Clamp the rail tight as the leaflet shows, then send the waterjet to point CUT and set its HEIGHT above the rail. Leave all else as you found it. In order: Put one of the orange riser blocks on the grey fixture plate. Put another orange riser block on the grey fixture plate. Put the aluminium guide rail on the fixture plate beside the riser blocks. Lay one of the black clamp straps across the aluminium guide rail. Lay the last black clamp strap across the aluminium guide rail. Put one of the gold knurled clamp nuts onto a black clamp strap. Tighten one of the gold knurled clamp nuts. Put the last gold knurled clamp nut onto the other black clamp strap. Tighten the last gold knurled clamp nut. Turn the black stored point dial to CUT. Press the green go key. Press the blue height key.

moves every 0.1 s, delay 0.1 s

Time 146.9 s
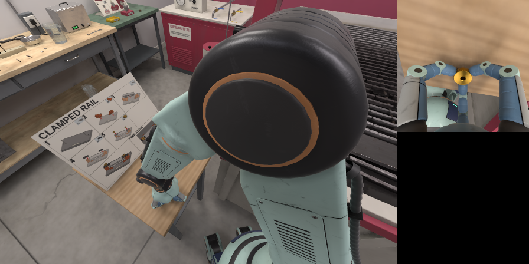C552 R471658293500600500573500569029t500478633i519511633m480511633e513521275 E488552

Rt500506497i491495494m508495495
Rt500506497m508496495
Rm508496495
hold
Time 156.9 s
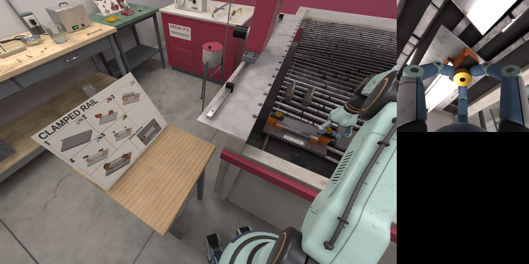C552 R653648363500600500475500403033t500475631i520512632m478512632e597550306 E488552

R499499500500441500500i502501500
R500499500500441500500t500499501i502501500
R500500500500441500500m499501501
R500500500500441500500t500499501i502501501
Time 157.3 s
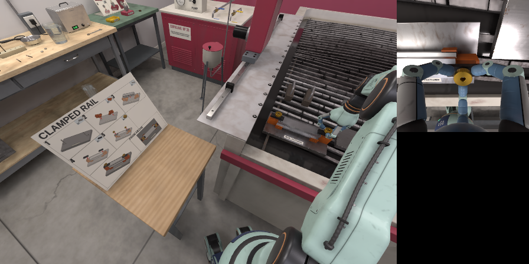C552 R653648363500600500550500413035t500474631i522513632m478513632e597550306 E488552

R500500500500441500500
R500500500500442500500
R500500500500441500500
R500500500500442500500
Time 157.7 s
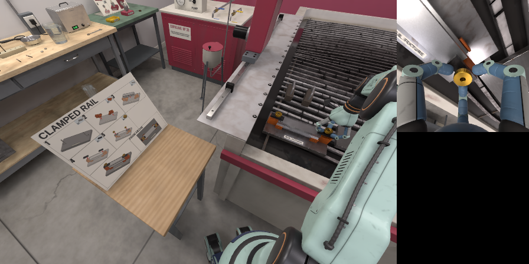C552 R653648363500600500600500495038t500473632i523514633m477514632e597550306 E488552

R500500500500441500500
R500500500500440500500
R500500500500441500500
R500500500500442500500
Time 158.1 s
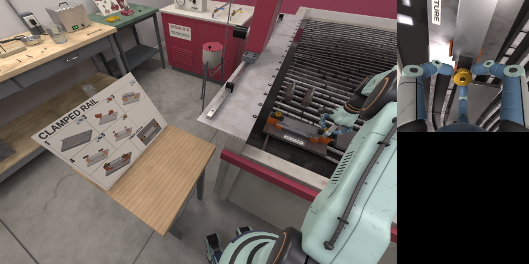C552 R653648363500600500566500575038t500473632i523514633m477514632e597550306 E488552

R500500500500442500500
R500500500500441500500
R500500500500441499500
R500500500500441499500
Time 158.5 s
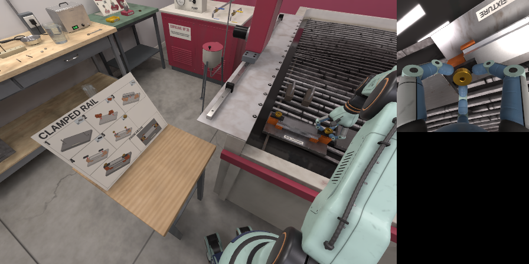C552 R653648363500600500484500599038t500473632i523514633m477514632e597550306 E488552

R500500500500441500500
R500500500499441500500
R501500500500441499500
R500500500500441500500
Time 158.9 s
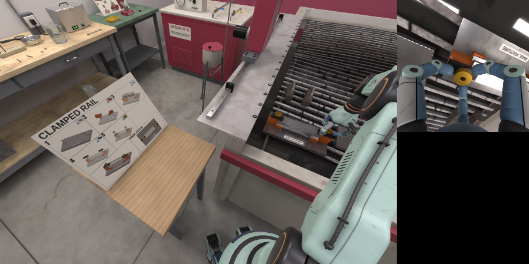C552 R653648363500600500414500550038t500473632i523514633m477514632e597550306 E488552

R500500500500441500500
R500500500500442500500
R500500500500446500500
R500500500500465500500
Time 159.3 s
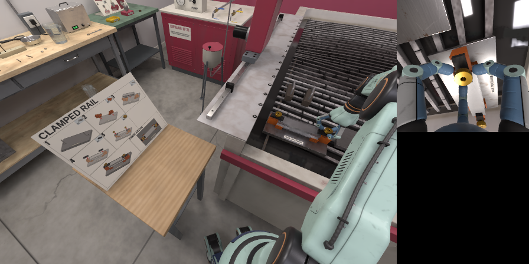C552 R653648363500600500403500476038t500473632i523514633m477514632e597551306 E488552

hold
hold
hold
Rt500506500i496497500m504497500
hold
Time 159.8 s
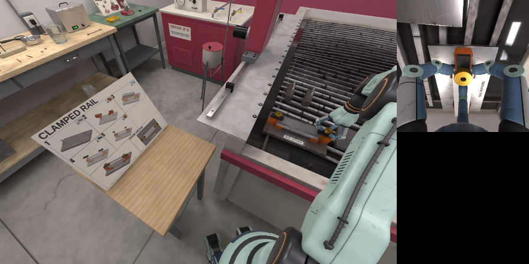C552 R653648363500600500415500447038t500473632i523514633m477514632e597551306 E488552

R500500500500502500500i495497500m504497500
R500500500500506500500t500503500i495498500m504498500
R500500500500526500500t500498500i499500500m501500500
R500500500500547500500t500500499i496498497m504498498
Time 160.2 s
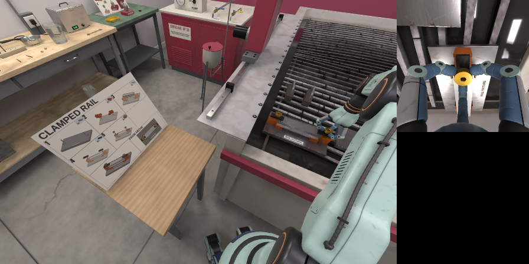C552 R653648363500600500410500456028t500479633i520511633m481511633e597551306 E488552

R500501500500557500500t500503497i493496495m507496495
R500501500500558500500t500506497i490495494m509494494
R500500500500559500500
R500499500500559500500
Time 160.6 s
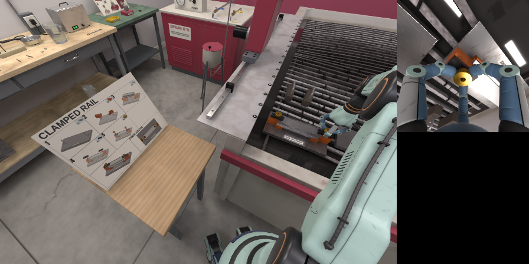C552 R653648363500600500407500537027t500478631i519509632m482511632e597550306 E488552

R500499500500560500500t500504498
R500500500500559500500
R500500500500558500500
R500499500500559501500
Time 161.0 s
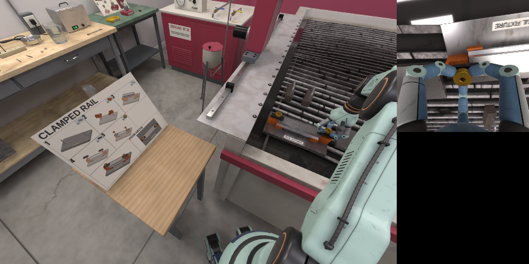C552 R653648363500600500460500592026t500478632i519509632m482511632e597550306 E488552

R500499500500559501500
R500500500500558500500
R500500500500559500500
R500499500500559500500
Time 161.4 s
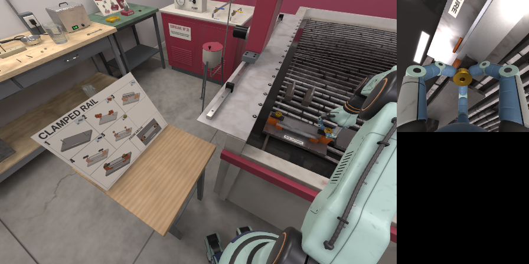C552 R653648363500600500555500583026t500478632i519509632m482511632e597551306 E488552

R500500500500559500500
R500500500500559500500
R500499500501559500500
R500500500500559500500
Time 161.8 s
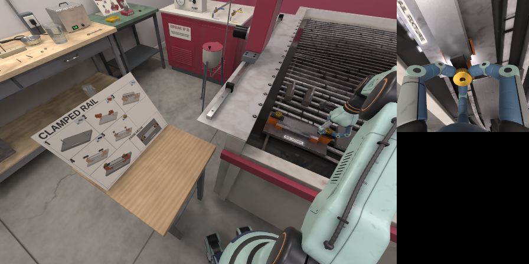C552 R653648363500600500600500509026t500478632i518509632m482511632e597551306 E488552

R500500500500559500500
R500499500500559500500
R500499500500559500500
R500500500500559500500
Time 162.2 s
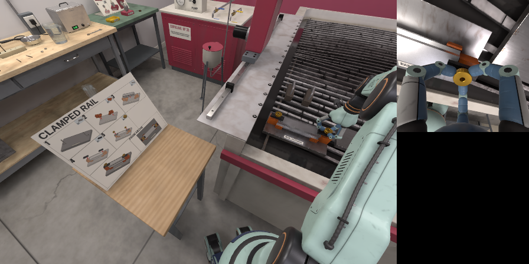C552 R653648363500600500570500429026t500478632i518509632m482511632e597551306 E488552

R500500500500559500500
R500500501500559500500
R500500501500559500500t500505497i492497496m508496496
R500499501500554500500
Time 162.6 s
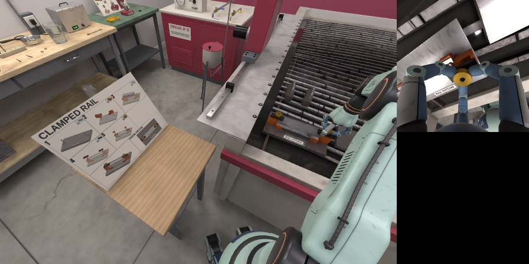C552 R653648363500600500488500401026t500478631i518509632m482511632e597551306 E488552

R500499500500534500500
R500500500
R500500500500502500500
hold
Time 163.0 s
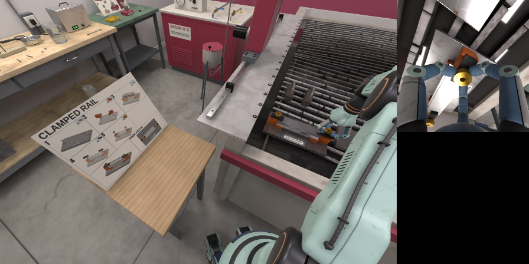C552 R653648363500600500449500414026t500479631i519510632m482511632e597550306 E488552

Rt500503499i494498497m506496497
Rt500501499i498499499m502499499
R500500500500499500500t500499500i501500500m499501500
R500500500500498500500t500497500i503502500m497502500
R500500500500494500500t500496500i503502500m496502500
R500500500500474500500i503502500
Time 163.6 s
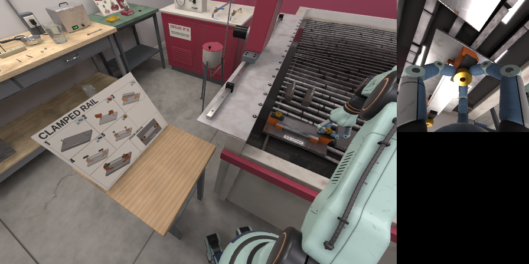C552 R653648363500600500452500413031t500476632i521511633m480512632e597550306 E488552

R500500500500453500500
R500500500500444499500i502501500
R500500500500441499500t500499501i501501500m499500500
R500500500500440500500
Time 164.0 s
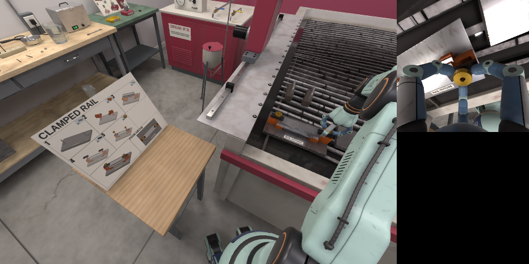C552 R653648363500600500519500402037t500474632i523512633m478513632e597550306 E488552

R500500500500442500500i500501500
R500500500500441500500
R500499500500441500500
R500500500500441500500
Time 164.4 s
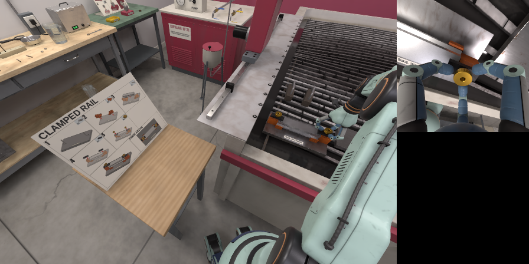C552 R653648363500600500588500452038t500473633i523513633m477513632e597550306 E488552

R500500500500441500500
R500500500500441500500
R500500500500441500500
R500500500500442500500
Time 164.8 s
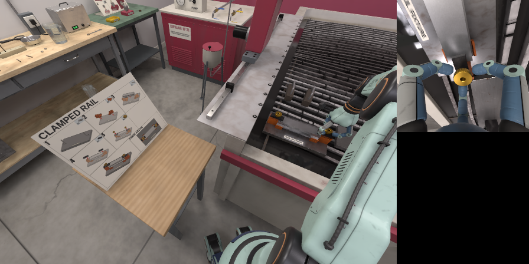C552 R653648363500600500592500539038t500473633i523513633m477513632e597550306 E488552

R500500500500442500500
R500500500500441499500
R500500500500441499500
R500499500500442500500
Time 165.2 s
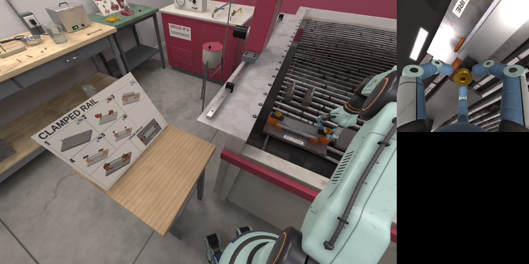C552 R653648363500600500539500592038t500473633i523513633m477513632e597550306 E488552

R500500500500442500500
R500500500500441500500
R500500500500441500500
R500500500500441500500
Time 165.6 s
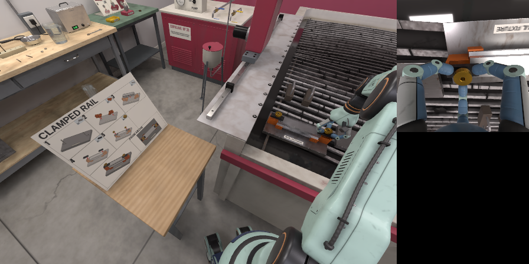C552 R653648363500600500444500583038t500473633i523513633m477513632e597550306 E488552

R500500500500441499500
R500500500500441499500
R500499500500442500500
R500500500500442500500
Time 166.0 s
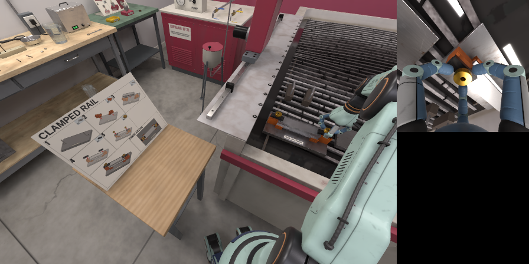C552 R653648363500600500402500520038t500473633i523513633m477513632e597550306 E488552

R500500500500445500500
R500500500500466500500
R500500500500488500500
R500500500
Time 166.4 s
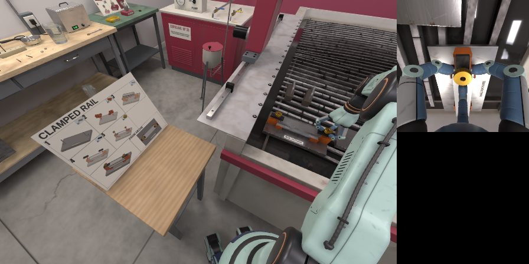C552 R653648363500600500414500448038t500473633i523513633m477513632e597551306 E488552

hold
Rt500505500i496498500m504498500
hold
R500500500500501500500t500505500i496497500m504498500
R500500500500502500500t500503500i496497500m504497500
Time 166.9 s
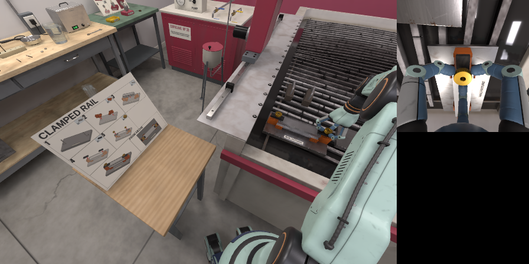C552 R653648363500600500414500448031t500477633i520512633m480512632e597551306 E488552

R500500500500506500500t500498500i496497500m504497500
R500500500500526500500t500499499i498499499m502499499
R500500500500547500500t500503497i494498496m505497496
R501500500500557500500t500506497i491496494m508495494
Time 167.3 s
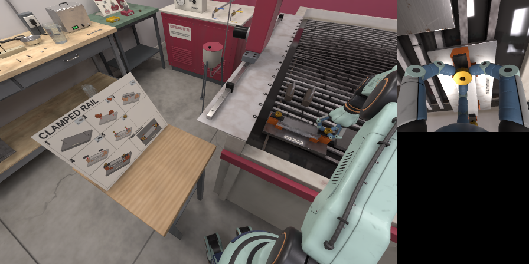C552 R653648363500600500404500474029t500476632i519510633m481511633e597550306 E488552

R501500500500559500500t500506497i491496494
R500500500500559500500
R500499500500559500500
R500499500500559500500m508495495
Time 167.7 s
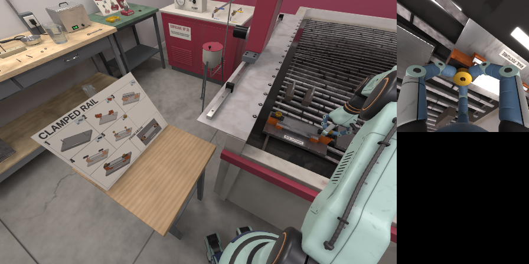C552 R653648363500600500418500558027t500478631i518510632m482511632e597550306 E488552

R500500500500559500500
R500499500500560501500
R500499500500559501500
R500500500500558500500
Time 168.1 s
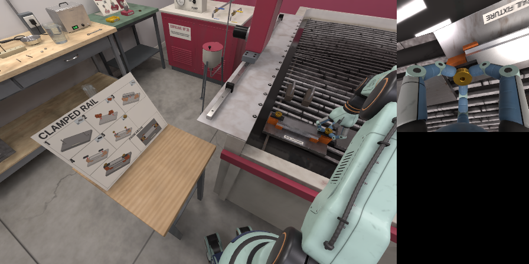C552 R653648363500600500494500600027t500478631i519510632m482511632e597550306 E488552

R500499500500559500500
R500499500500559500500
R500500500500559500500
R500499500501559500500
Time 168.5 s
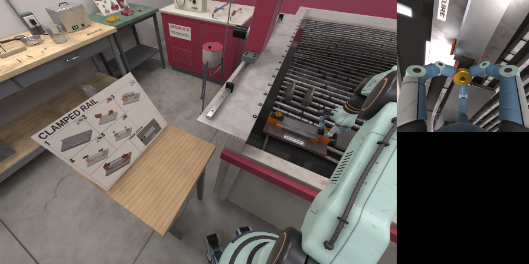C552 R653648363500600500565500576027t500478631i519510632m482511632e597551306 E488552

R500499500501559500500
R500499500500559500500
R500499500500558500500
R500500500500559500500
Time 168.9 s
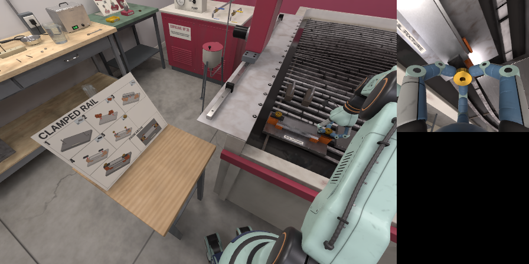C552 R653648363500600500600500497027t500478631i519510632m482511632e597551306 E488552

R500499500500559500500
R500499500500558500500
R500500500501559500500
R500499500501559500500
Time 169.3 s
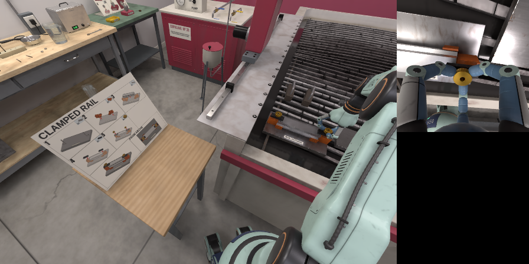C552 R653648363500600500553500415027t500478631i518510632m482511632e597551306 E488552

R500499500500559500500
R500500501499558500500
R500500501500555500500
R500499500500535500500
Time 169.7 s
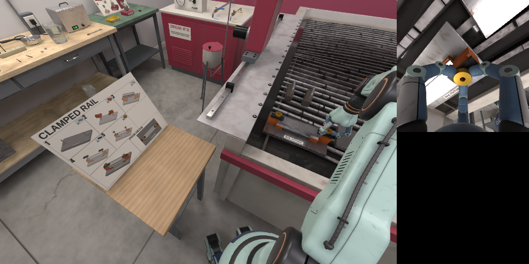C552 R653648363500600500478500402027t500478631i518510632m482511632e597551306 E488552

R500499500500512500500
Ri491497496
hold
Rt500503499i493498497m506496497
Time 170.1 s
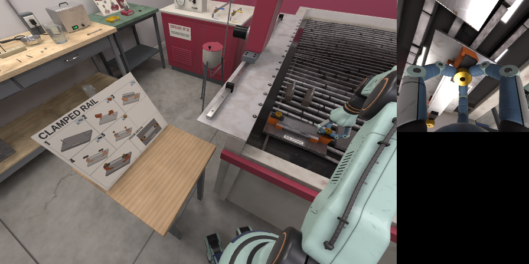C552 R653648363500600500449500414027t500478631i518510632m482511632e597550306 E488552

Rt500501500i498499499m502499499
R500500500500499500500t500499500i501500500m499501500
R500500500500498500500t500497500i503501500m497502500
R500500500500494500500t500496499i503502499m497502499
R500500500500474500500m498501500
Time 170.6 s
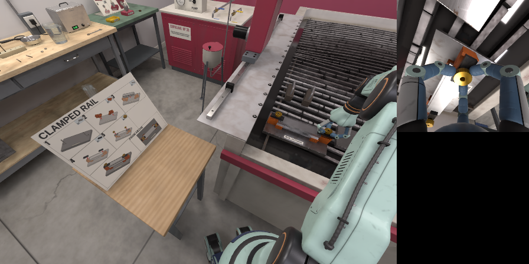C552 R653648363500600500450500413030t500477632i520511633m480512632e597550306 E488552

R500500500500453500500t500498500i502501500m498501500
R500500500500443500500t500499501i502501501
R500500500500441500500
R500500500500442500500m499500501
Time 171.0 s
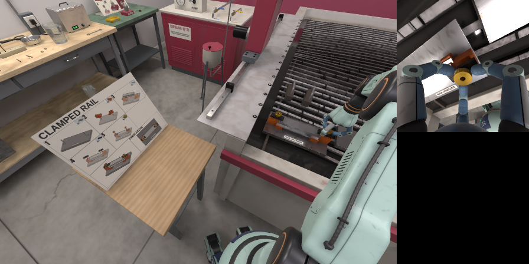C552 R653648363500600500508500400036t500474632i522512632m478514632e597550306 E488552

R500500500500442500500
R500500500500441500500i500501500
R500500500500441500500
R500500500500441500500
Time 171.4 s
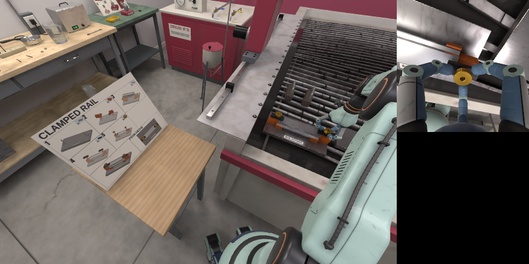C552 R653648363500600500582500443037t500473632i523513633m477514633e597551306 E488552

R500500500500442500500
R500500500500442500500
R500500500500441500500
R500500500500440500500
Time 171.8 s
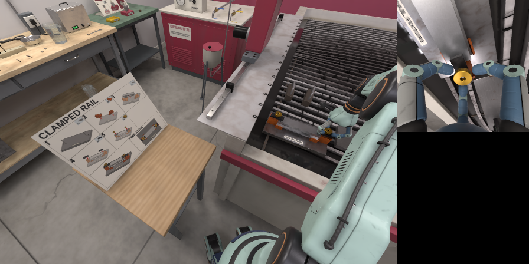C552 R653648363500600500599500516038t500473632i523514633m477514633e597551306 E488552

R500500500500441500500
R500500500500441500500
R500500500500441500500
R500500500500441500500
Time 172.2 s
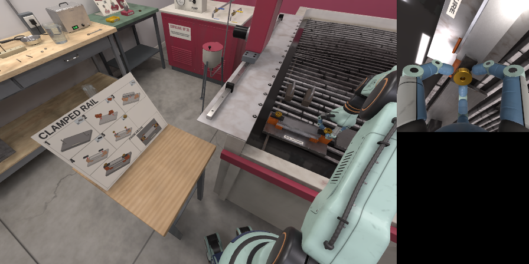C552 R653648363500600500539500592038t500473632i523514633m477514633e597551306 E488552

R500500500500441500500
R500500500500442500500
R500500500500441500500
R500500500500441499500
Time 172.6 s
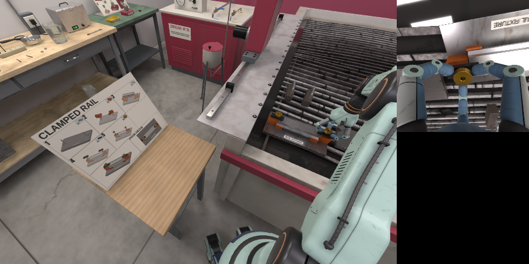C552 R653648363500600500453500589038t500473632i523514633m477514633e597551306 E488552

R500500500500442499500
R500500500500441500500
R500500500500441500500
R500500500500441500500
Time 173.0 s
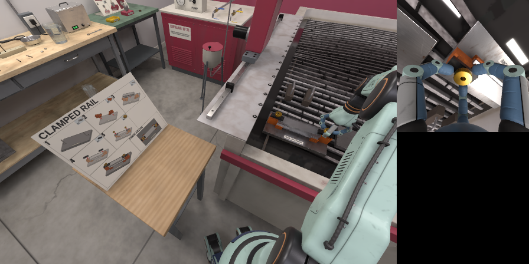C552 R653648363500600500405500531038t500473632i523514633m477514633e597551306 E488552

R500500500500445500500
R500500500500466500500
hold
hold
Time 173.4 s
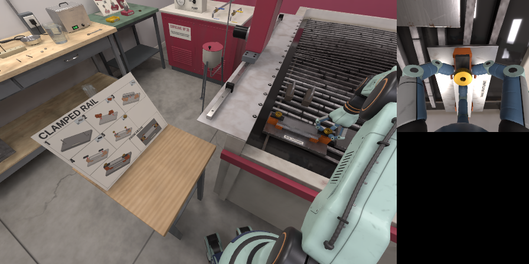C552 R653648363500600500414500449038t500473632i523514633m477514633e597551306 E488552

hold
Rt500505501i496497500m505497500
hold
R500500500500502500500t500505500i496497500
R500500500500506500500t500503500i495497500m505497500
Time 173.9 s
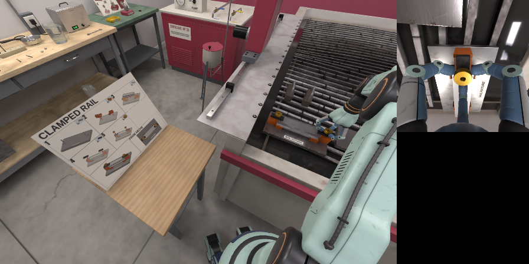C552 R653648363500600500415500448031t500477633i521512633m480512633e597551306 E488552

R500500500500526500500t500499499i499500499m502499499
R500500500500547500500t500501498i495498497m505497497
R500500500500556500500t500504496i492496494m508495494
R500500500500559500500t500506496i490495494m509494493
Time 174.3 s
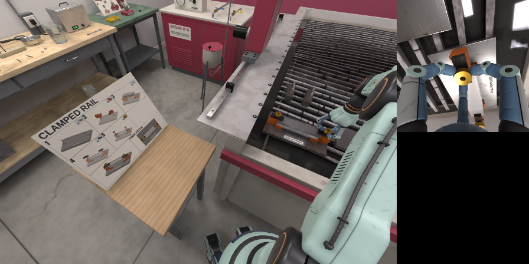C552 R653648363500600500401500484029t500477633i520511633m481511633e597551306 E488552

R500500500500559500500i491496495
R500499500500559500500t500505498m508494495
R501499500500559500500
R501499500500559500500
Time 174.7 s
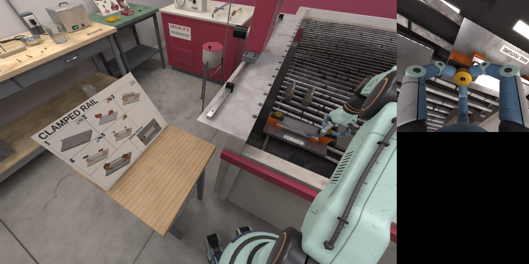C552 R653648363500600500425500566027t500478632i518510632m482511632e597550306 E488552

R500499500500558500500
R500499500500559500500
R500499500501559500500
R500500500501559500500
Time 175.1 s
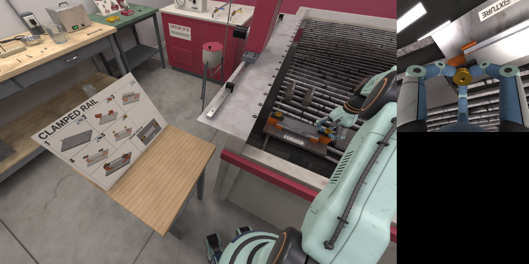C552 R653648363500600499504501600027t500478632i518510632m482510632e597551306 E488552

R500499500500559501500
R500499500500558501500
R500500500500559500500
R500499500500559500500
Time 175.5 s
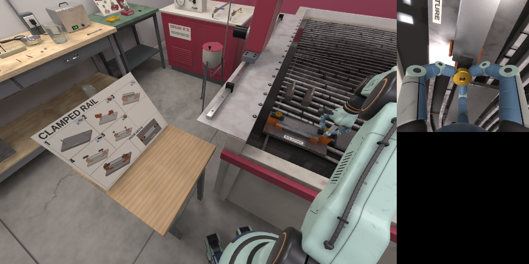C552 R653648363500600500580500560027t500478632i518510632m482510632e597551306 E488552

R500499500500559500500
R500500500500559500500
R499500500500559500500
R499499500500559500500
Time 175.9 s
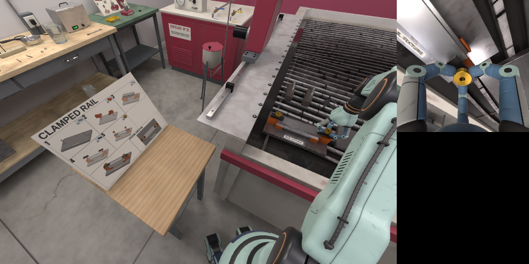C552 R653649363500600500597500476027t500478632i518510632m482510632e597551306 E488552

R500499500500559500500
R500500500500559500500
R500500500500558500500
R500499501500559500500
